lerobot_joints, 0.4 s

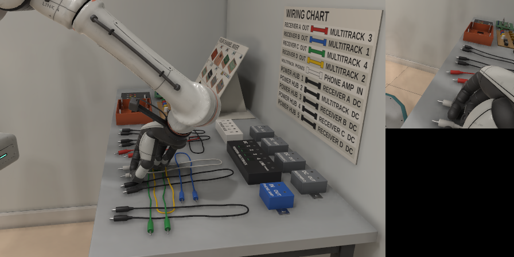R joints -8 51 78 -3 104 -139, 519 163 5, -43 -17 -89, -37 93 0, 4, tips 25 49 155, 26 85 156, 9 62 106, -14 57 94, -30 56 85. Torso joints 449. Base. Camera 839 -590 422, -20 92 -34, 98 21 0
{"j1.pos": -8.0, "j2.pos": 51.3, "j3.pos": 78.3, "j4.pos": -2.9, "j5.pos": 104.4, "j6.pos": -139.2, "grip.pos": 3, "thumb_x.pos": 24.7, "thumb_y.pos": 48.6, "thumb_z.pos": 155.0, "index_x.pos": 25.6, "index_y.pos": 85.3, "index_z.pos": 156.5, "middle_x.pos": 8.8, "middle_y.pos": 61.5, "middle_z.pos": 105.9, "ring_x.pos": -14.0, "ring_y.pos": 57.1, "ring_z.pos": 93.9, "little_x.pos": -30.1, "little_y.pos": 55.6, "little_z.pos": 84.7, "t1.pos": 448.6, "forward.pos": 0.0, "left.pos": 0.0, "turn_left.pos": 0.0}

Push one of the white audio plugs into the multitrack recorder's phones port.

{"j1.pos": -8.1, "j2.pos": 51.6, "j3.pos": 78.3, "j4.pos": -2.8, "j5.pos": 104.0, "j6.pos": -139.2, "grip.pos": 3, "thumb_x.pos": 24.5, "thumb_y.pos": 48.1, "thumb_z.pos": 155.2, "index_x.pos": 25.5, "index_y.pos": 85.5, "index_z.pos": 156.4, "middle_x.pos": 8.7, "middle_y.pos": 61.5, "middle_z.pos": 106.0, "ring_x.pos": -14.1, "ring_y.pos": 56.9, "ring_z.pos": 94.6, "little_x.pos": -30.4, "little_y.pos": 55.7, "little_z.pos": 84.7, "t1.pos": 448.6, "forward.pos": 0.0, "left.pos": 0.0, "turn_left.pos": 0.0}
